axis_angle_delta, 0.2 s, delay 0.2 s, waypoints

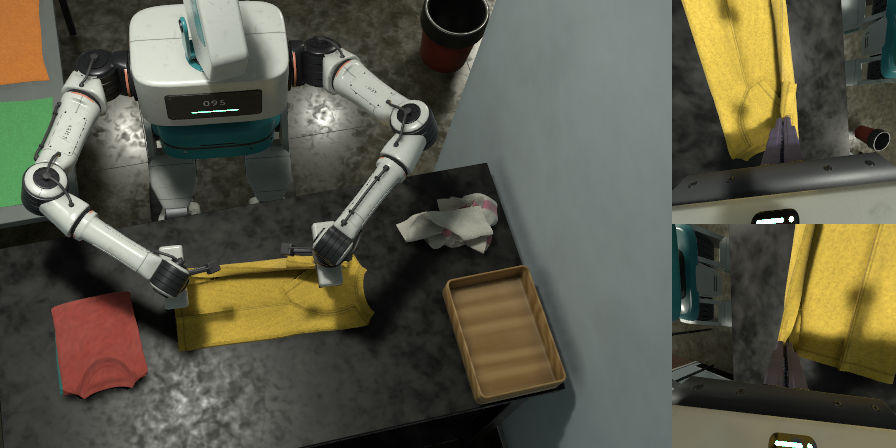R 428 -113 36, -40 1 -92, 92 2 -40, 4. L 459 201 101, -26 0 -97, -97 -3 26, 2. Base. Camera 1182 7 1882, -41 12 -90, 13 99 7

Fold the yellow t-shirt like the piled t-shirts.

right position: 0.6 0.2 -0.2; rotation: -0.08 1.00 -0.01 3.5; gripper: 0.6
left position: 2.7 0.3 -1.4; rotation: 0.24 0.97 0.00 2.3; gripper: 0.0
base: 0.0 0.0 0.0
